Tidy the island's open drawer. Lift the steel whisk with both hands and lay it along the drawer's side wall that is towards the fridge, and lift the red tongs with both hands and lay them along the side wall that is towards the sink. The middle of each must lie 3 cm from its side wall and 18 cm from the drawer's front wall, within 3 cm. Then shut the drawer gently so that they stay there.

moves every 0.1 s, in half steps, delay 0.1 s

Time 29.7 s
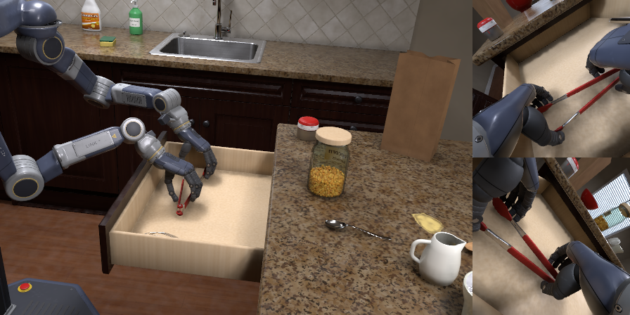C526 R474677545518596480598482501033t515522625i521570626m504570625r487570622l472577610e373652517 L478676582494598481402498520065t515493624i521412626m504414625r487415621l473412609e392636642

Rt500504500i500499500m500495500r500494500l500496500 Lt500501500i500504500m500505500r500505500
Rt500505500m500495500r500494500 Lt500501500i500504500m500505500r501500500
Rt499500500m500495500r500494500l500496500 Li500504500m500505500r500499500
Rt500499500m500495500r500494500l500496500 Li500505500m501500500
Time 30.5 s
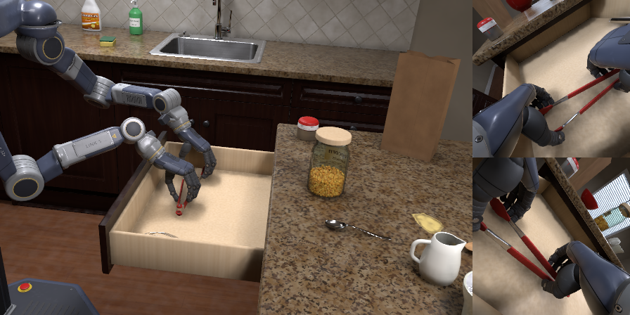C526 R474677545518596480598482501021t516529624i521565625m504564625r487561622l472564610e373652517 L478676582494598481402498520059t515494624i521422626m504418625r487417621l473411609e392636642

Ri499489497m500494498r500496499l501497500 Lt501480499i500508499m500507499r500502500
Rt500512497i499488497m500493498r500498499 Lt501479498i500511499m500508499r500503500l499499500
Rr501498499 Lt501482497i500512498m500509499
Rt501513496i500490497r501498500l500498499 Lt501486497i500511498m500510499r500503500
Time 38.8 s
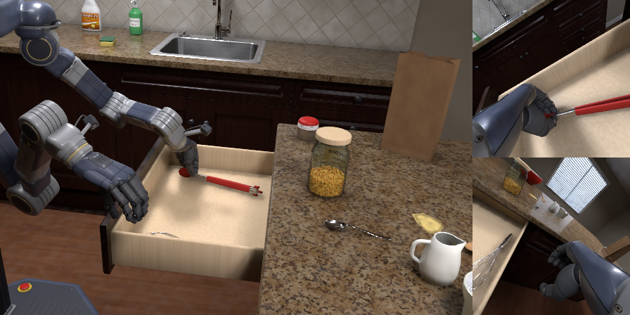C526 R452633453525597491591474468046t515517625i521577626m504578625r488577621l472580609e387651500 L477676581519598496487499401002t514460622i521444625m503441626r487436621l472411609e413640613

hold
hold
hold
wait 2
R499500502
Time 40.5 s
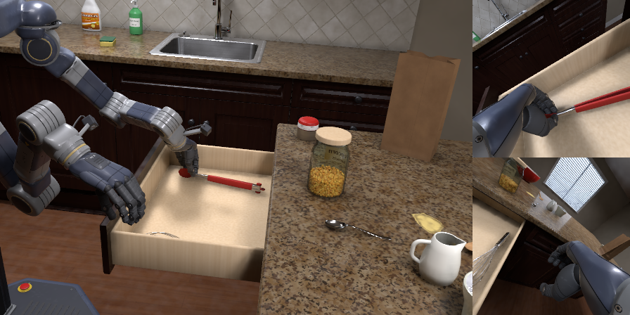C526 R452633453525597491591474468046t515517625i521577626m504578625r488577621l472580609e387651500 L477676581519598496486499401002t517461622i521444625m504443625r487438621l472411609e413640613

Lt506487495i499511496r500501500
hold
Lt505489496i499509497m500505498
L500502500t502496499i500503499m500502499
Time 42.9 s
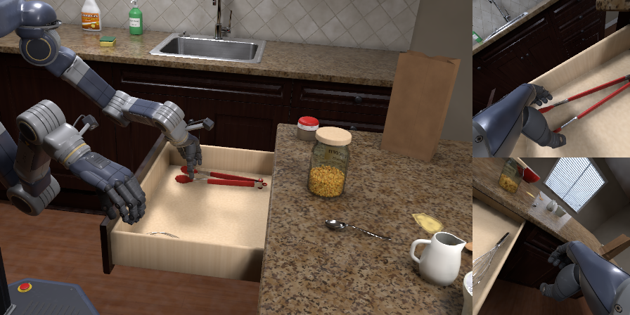C526 R452633453525597491591474468046t515517625i521577626m504578625r488577621l472580609e387651500 L481669577519598497487499401078t515500624i521407625m504407625r487406621l472400605e419636609

L538494453505500499500l500505503e541466452
L541498452505500499500
L541498452505500499500l501503502
L541498452505500499500l500501500
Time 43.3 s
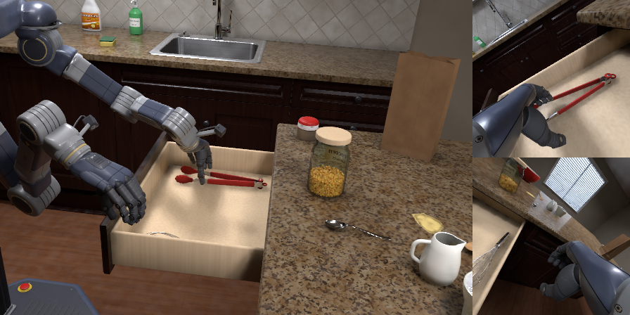C526 R452633453525597491591474468046t515517625i521577626m504578625r488577621l472580609e387652500 L490669566519598502488504401078t515500624i521407625m504407625r487406621l472405607e427628597

L540498454507500497500
L534510460505502499500
L527524467505502499500
L513532482
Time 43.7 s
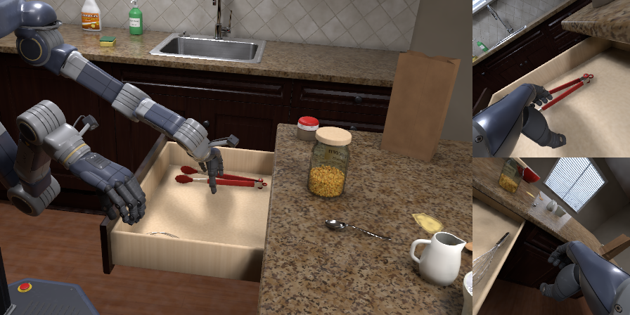C526 R452633453525597491591474468046t515517625i521577626m504578625r488577621l472580609e387652500 L498671557520598506487509401078t515500624i521407625m504407625r487406621l473409608e430622583

L504532498
L499522513498500499500
L501506526
L503500534
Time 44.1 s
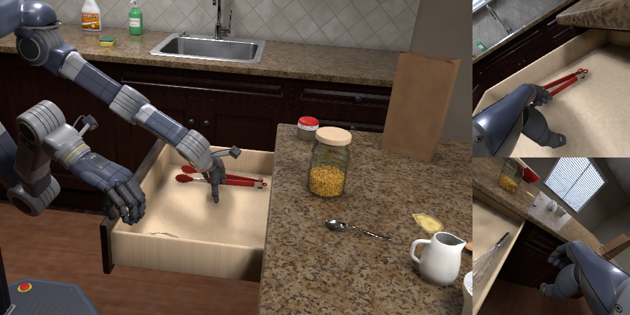C526 R452633453525597491591474468046t515517625i521577626m504578625r488577621l472580609e387652500 L499676559521598506487509401077t515500624i521407625m504408625r487406621l473409608e429624583

L503500534
L503500534
L503500534m500498500
L500500531e502500524
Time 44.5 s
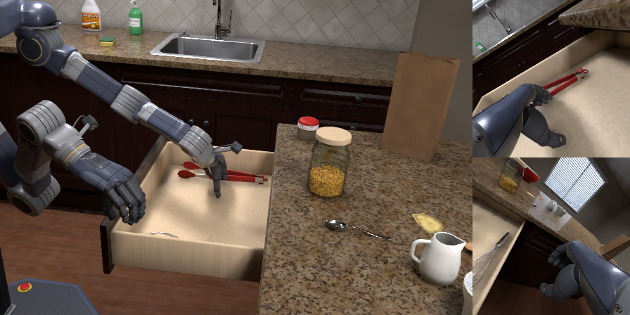C526 R452633453525597491591474468046t515517625i521577626m504578625r488577621l472580609e387652500 L500676566521598506487509401077t515500624i521407625m504408625r487406621l473409608e429625589

L500500523m500498501
L500496507
L498490492
L496472488497502498500
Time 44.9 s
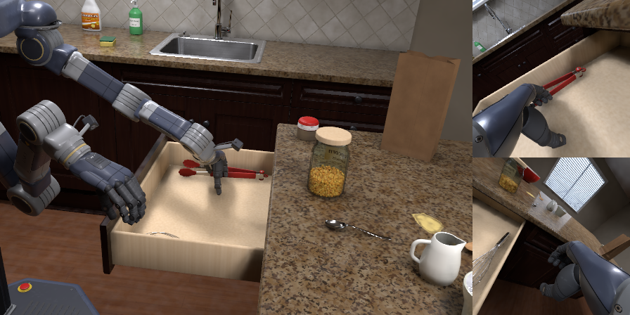C526 R452633453525597491591474468046t515517625i521577626m504578625r488577621l472580609e387651500 L500675568520598506487509401078t515500624i521407625m504406626r487407621l473409608e429625591

L494452494494504494500m500501499
L495438501490510489500
L492430502485516486500
L489432503482518484500
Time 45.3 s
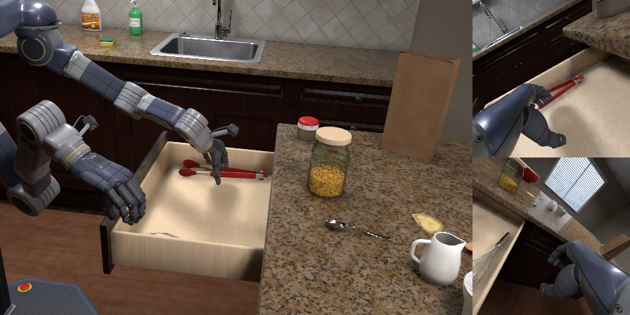C526 R452633453525597491591474468046t515517625i521577626m504578625r488577621l472580609e387651500 L499663567528596497480503402077t515500624i521407625m504407625r487407621l473409608e428626599

L491440504482516484500e489504552
L493448503483514485500
L495456501487512487500
L495474501492508493500
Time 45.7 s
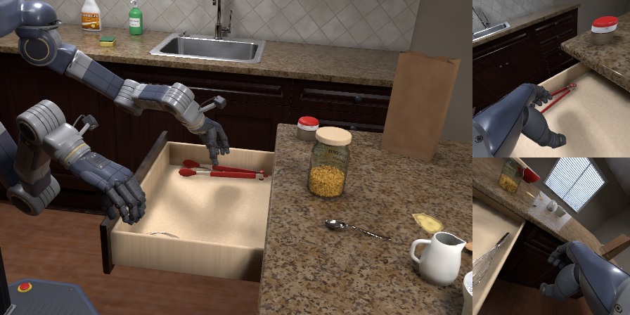C526 R452633453525597491591474468046t515517625i521577626m504578625r488577621l472580609e387651500 L498651567537591482469493405077t515500624i521407625m504407625r487407621l473409608e426627609

hold
L498498499
hold
R496500502500502500500 L496498502
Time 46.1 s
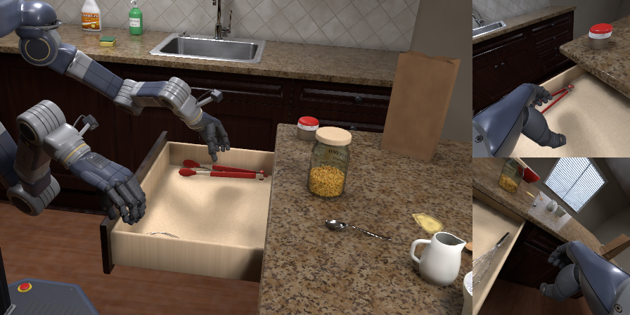C526 R452633453525597491591474468046t515517625i521577626m504578625r488577621l472580609e387651500 L498650567537591480468493406077t515500624i521407625m504407625r487407621l473409608e425627610

R486504519497508501500 L490492517504506500500
R474512543496514500500 L478482536509516501500
R463518564492518498500 L468474553513522501500
R456520576489522498500 L463470564515526502500e474498566
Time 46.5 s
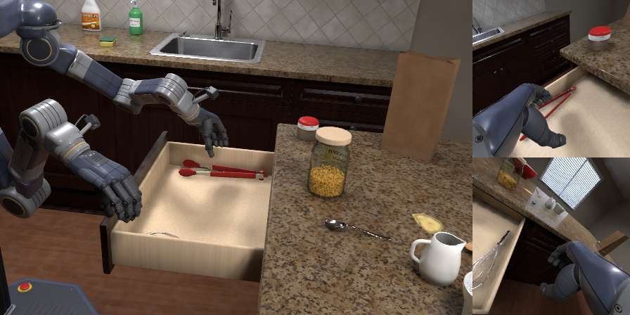C526 R448636461524596486587472460046t515517625i521577626m504578625r488577621l472580609e375656502 L494647574535592482459498409077t515500624i521407625m504407625r487407621l473409608e422628617

R451522580489524498500 L462468570517528503500e470492573
R448524581491522499500 L461466572520528503500e464492571
R440522576492514498500 L460468569520528503500e456492569
R432522569493502496500 L460470569520530503500e451490569
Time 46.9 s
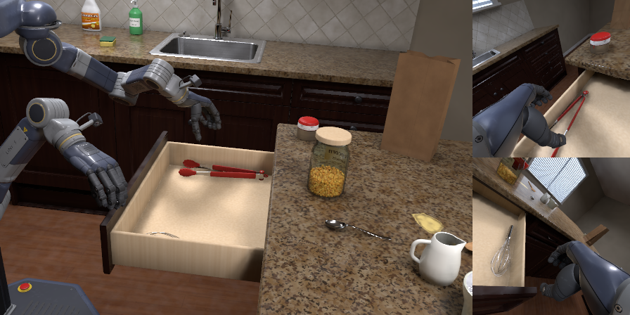C526 R436641478523594475580467450046t515517625i521577626m504578625r488577621l472580609e354661494 L486640590530595488440509420077t515500624i521407625m504407625r487407621l473409608e414627633

R425522565496492495500 L458474568520530503500e443492566
R423524561496486495500 L457478570520528503500e436492562
R430534561495484497500 L459482571520528503500e427492559
R444548562495484497500 L460488569520530503500e417494555
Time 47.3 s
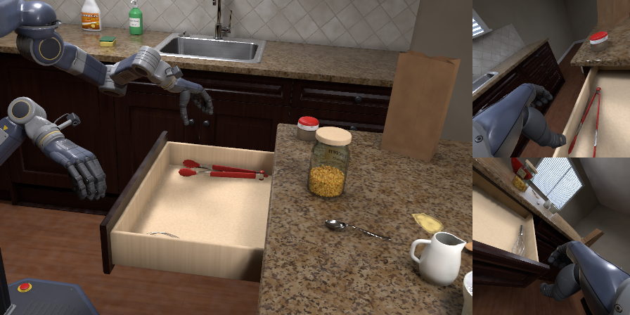C526 R421646492530591473582461459046t515517625i521577626m504578625r488577621l472580609e341658473 L477636605527596497424519438077t515500624i521407625m504407625r487407621l473409608e399625647

R469564558495484497500 L461492568520528503500e414494548
R494576552495484497500 L463492564518526501500e415492540
R506578544497484498500 L466492556515524502500
R510570537498486496500 L470492550512520503500
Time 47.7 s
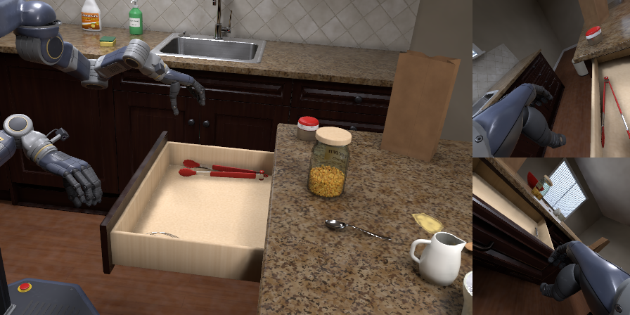C526 R419661504537589474585456471046t515517625i521577626m504578625r488577621l472580609e339654462 L469634620525597504413524458077t515500624i521407625m504407625r487407621l473409608e381624656

R513560529498490496500 L475492541511516502500
R515550521498492499500 L479494534509514501500
R519536511500494500500 L486496519507508500500
R520522503
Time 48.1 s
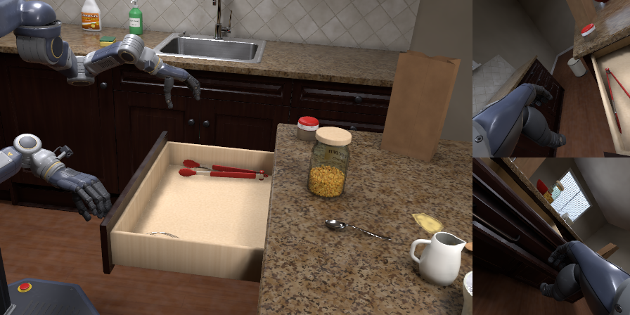C526 R423672509540588474586455477046t515517625i521577626m504578625r488577621l472580609e338654462 L465633628525597508409526468077t515500624i521407625m504407625r487407621l473409608e370623659

R513512498 L498498499500500500500
R504504498
hold
R497498498 L497498498
hold
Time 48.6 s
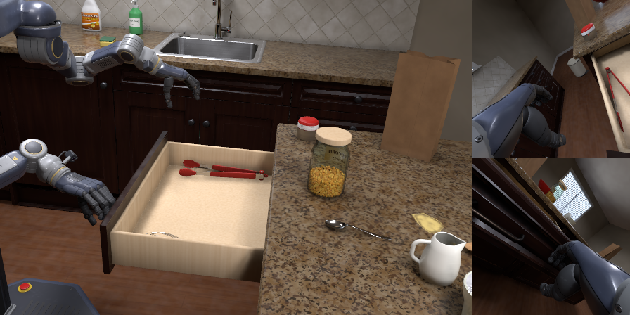C526 R425674509540588475586455477046t515517625i521577626m504578625r488577621l472580609e338655463 L465633628525597508409526468077t515500624i521407625m504407625r487407621l473409608e370623659

hold
hold
R498498496
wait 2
R498500499
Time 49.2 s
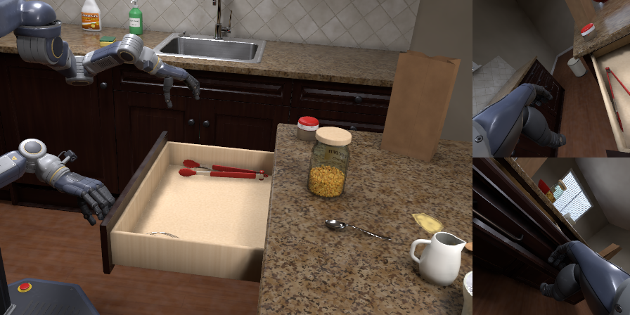C526 R425674508540588475586455477046t515517625i521577626m504578625r488577621l472580609e338655462 L465633627525597508409526468077t515500624i521407625m504407625r487407621l473409608e370623659

hold
R501500498
R508500498
R515498498
R519498495
R525500494
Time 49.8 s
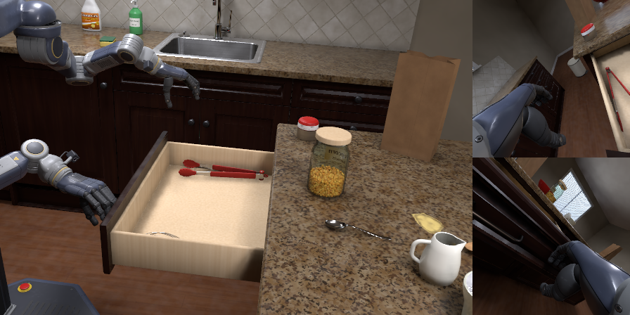C526 R427673508540588475586455477044t515517625i521577626m504575625r488577621l472580609e338655464 L464633628525597508409526468077t515500624i521407625m504407625r487407621l473409608e370623659

R534502495501500498500
R543502491m500504501
R552502492500498500500m500505501
R560502490500498500500m500506501
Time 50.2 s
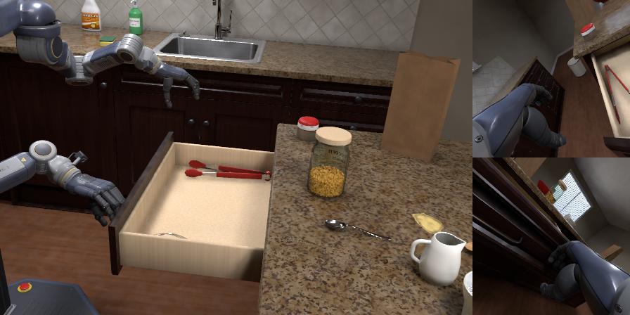C526 R435673507541588475586454477044t515517625i521577626m504574625r488577621l472580609e339657469 L464633628525597508409526468077t515500624i521407625m504407625r487407621l473409608e370623659

R566500488
R570500489501498498500m500506501
R573500488m500507501
R573500488501498498500
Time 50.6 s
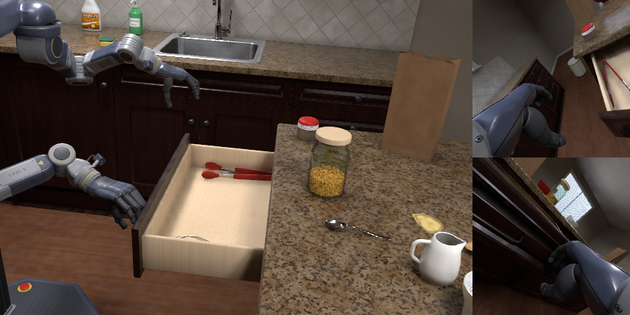C526 R449674505541588475586453478044t515517625i521577626m504575625r488577621l472580609e344660480 L464633628525597508409526468077t515500624i521407625m504407625r487407621l473409608e370623659

R571500487m500508501
R570498489501498498500
R570498489
R570498489501498498500
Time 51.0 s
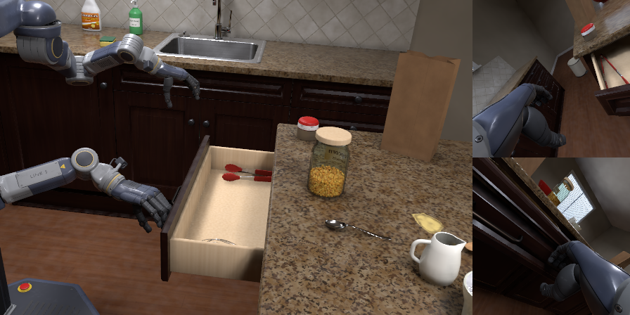C526 R465674503542588476586453479045t515517625i521577626m504576625r488577621l472580609e352661492 L465633628525597508409526468077t515500624i521407625m504407625r487407621l473409608e370623659

R568498488m499507501
R568498488502498497500e546490551
R570498489
R569500491m499507500
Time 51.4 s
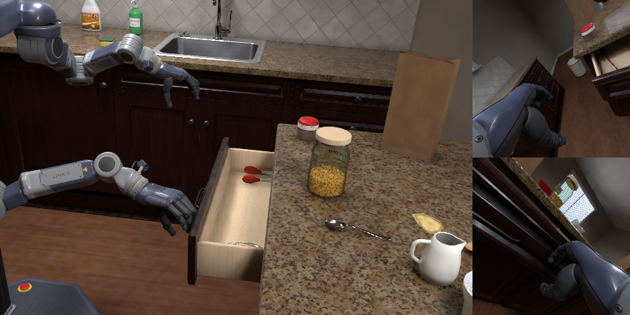C526 R480674501543587477585452479046t515517625i521577626m504577626r488577621l472580609e362659503 L464633628525597508409526468077t515500624i521407625m504407625r487407621l473409608e370623659

R570498489501498498500
R570498489m500506500
R568498488499498497500
R565498490
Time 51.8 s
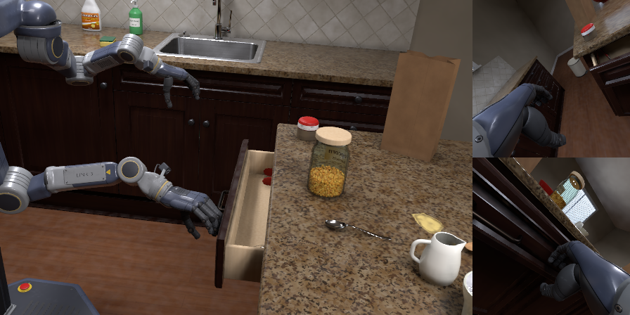C526 R496674499544587478585452480046t515517625i521577626m504577625r488577621l472580609e376654509 L464633628525597508409526468077t515500624i521407625m504407625r487407621l473409608e370623659

R560498490
R555498491501498498500
R549498492
R546498493
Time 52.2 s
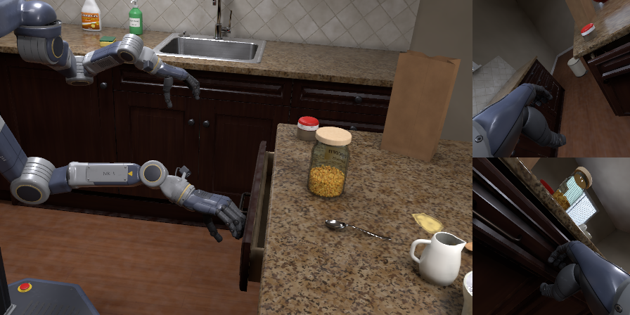C526 R509674497545587478585451481046t515517625i521577626m504578625r488577621l472580609e387649511 L465633628525597508409526468077t515500624i521407625m504407625r487407621l473409608e370623659

R542498493501500498500m500505501
R535498493
R529498494501498498500
R524496496m500504501
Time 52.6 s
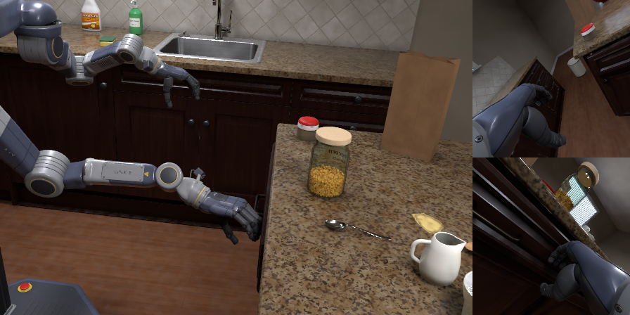C526 R518674496545587478585451481046t515517625i521577626m504578625r488577621l472580609e395644511 L465633628525597508409526468077t515500624i521407625m504407625r487407621l473409608e370623658

R519498495
R514498497
Rm500504500
hold
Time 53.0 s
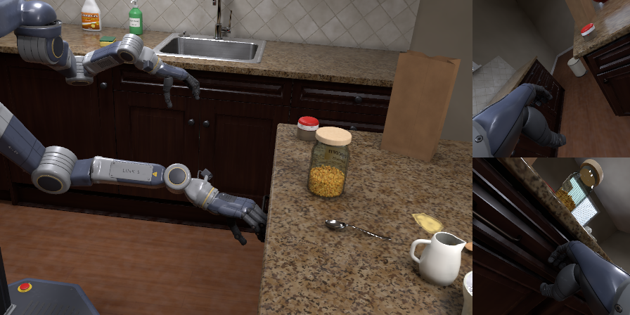C526 R522674496546586479585450481046t515517625i521577626m504578626r488577621l472580609e398642510 L464633628525597508409526468077t515500624i521407625m504407625r487407621l473409608e370623659

Rm500503500
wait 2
R500500500
R501500498
R501500498
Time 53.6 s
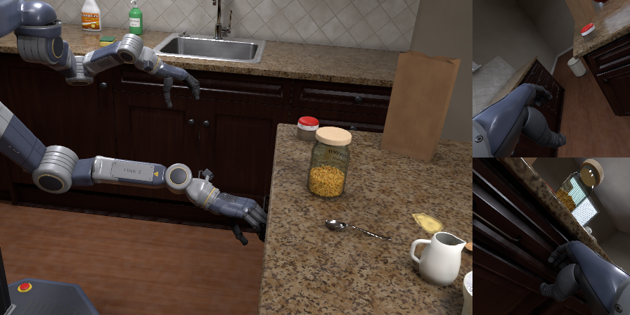C526 R522674495546586479585450481046t515517625i521577626m504577625r488577621l472580609e398641510 L464633628525597508409526468077t515500624i521407625m504407625r487407621l473409608e370623659

R503500499
R503500499
R503500499
R503500499
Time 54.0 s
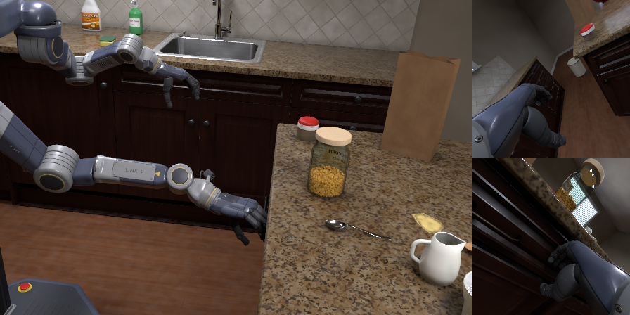C526 R523674495546586479585450481046t515517625i521577626m504577625r488577621l472580609e399641510 L464633628525597508409526468077t515500624i521407625m504407625r487407621l473409608e370623658

R504500498
hold
R501500498m501504500
R501500498
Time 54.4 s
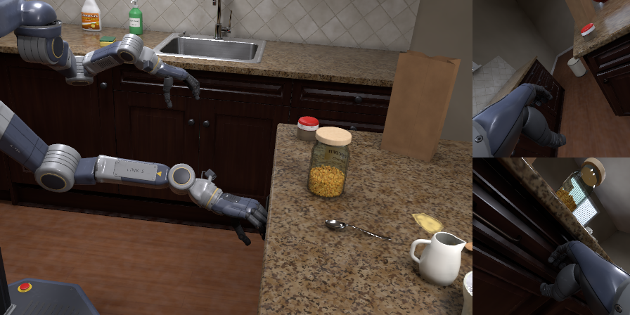C526 R524674495546586479585450481045t515517625i521577626m504577625r488577621l472580609e400640510 L464633628525597508409526468077t515500624i521407625m504407625r487407621l473409608e370623659

R503500499
R503500499
R503500499
R503500499
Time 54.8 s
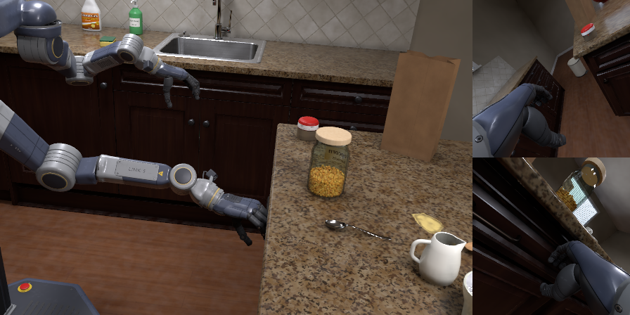C526 R525674495546586479585450481045t515517625i521577626m504576625r488577621l472580609e401639509 L464633628525597508409526468077t515500624i521407625m504407625r487407621l473409608e370623659

R503500499m500505501
R503500499
R505502499
R505502499m500508502
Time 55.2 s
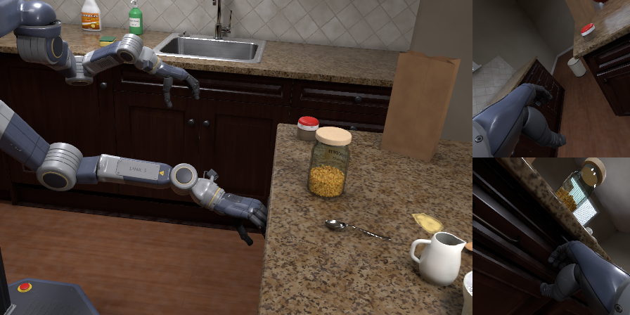C526 R526673495546586478584450481044t515517625i521577626m504573624r488577621l472580609e402639509 L464633628525597508409526468077t515500624i521407625m504407625r487407621l473409608e370623658

R498500499500500500500
R498502499m500511502
hold
Rm500510501
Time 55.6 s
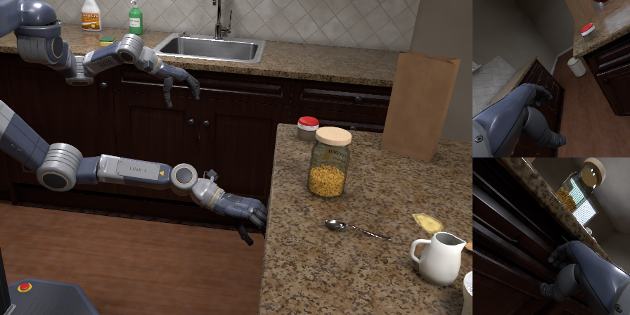C526 R526673495547586478584449481045t515517625i521577626m504575626r488577621l472580609e401639509 L464633628525597508409526468077t515500624i521407625m504407625r487407621l473409608e370623659

Rm500510501
Rm500511501
R496500500t500497500i500503500m500514501r500504500l500503500
R477498503501500503500t500488500i500512500m500525499r500512500l501509501
R455492505m500526498r500512500
R432486508m500520497
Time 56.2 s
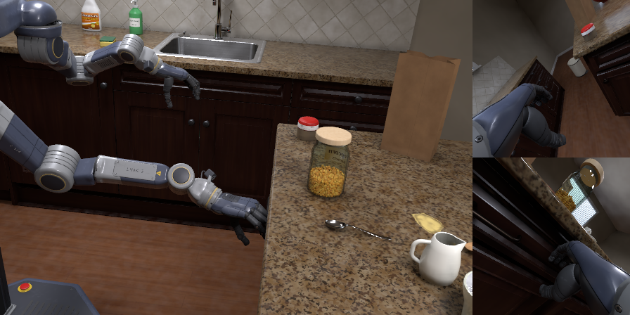C526 R521673496546586478584450481068t515508625i521586626m504596625r487587622l473588609e397643511 L465633627525597508409526468077t515500624i521407625m504407625r487407621l473409608e370623659

R420480508m500499500l500503499
R423474507m500490501
R430474507m500488502
R440476506
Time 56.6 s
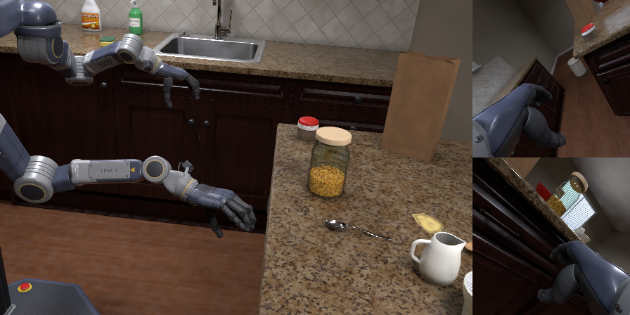C526 R506668498546586478584450481071t515504625i521589626m504593625r487590621l473591609e382651511 L464633628525597508409526468077t515500624i521407625m504407625r487407621l473409608e370623659

R450478505m500496500
R460482504
R468486502
R480492502
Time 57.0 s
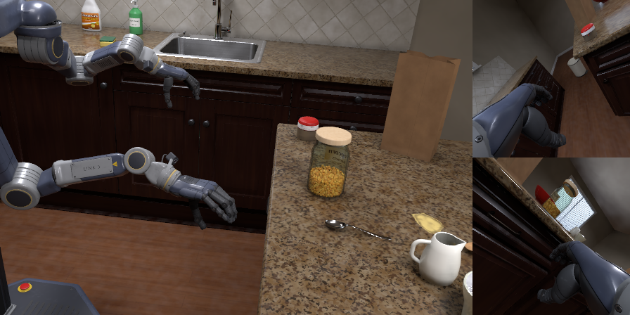C526 R497664499546586478585450481070t515504625i521589626m504589625r487590621l472591609e376654509 L464633628525597508409526468077t515500624i521407625m504407625r487407621l473409608e370623658

hold
hold
hold
hold
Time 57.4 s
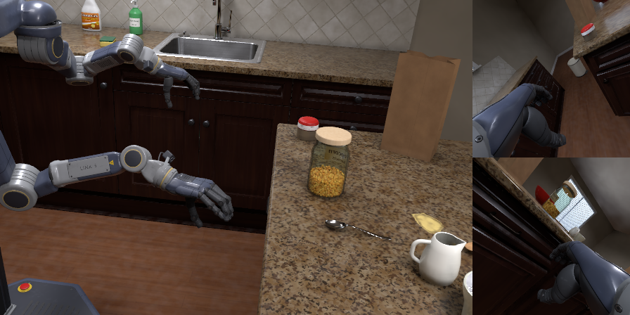C526 R496663499546586478585450481070t515504625i521589626m504589625r487590621l472591609e375655509 L465633628525597508409526468077t515500624i521407625m504407625r487407621l473409608e370623658

hold
hold
hold
hold
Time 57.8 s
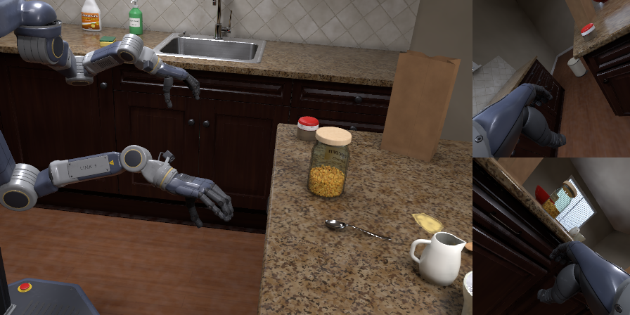C526 R496663499546586478585450481070t515504625i521589626m504589625r487590621l472591609e375655509 L464633628525597508409526468077t515500624i521407625m504407625r487407621l473409608e370623659

hold
hold
hold
hold
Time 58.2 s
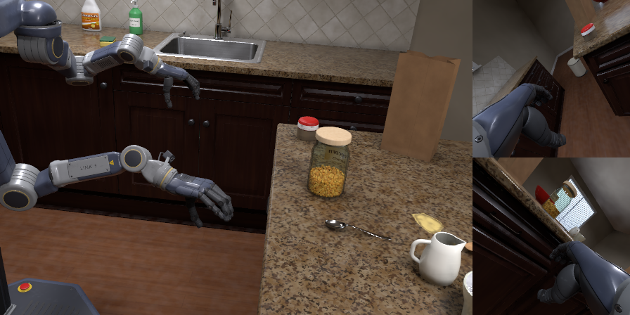C526 R496663499546586478585450481070t515504625i521589626m504589625r487590621l472591609e375655509 L464633628525597508409526468077t515500624i521407625m504407625r487407621l473409608e370623659

done
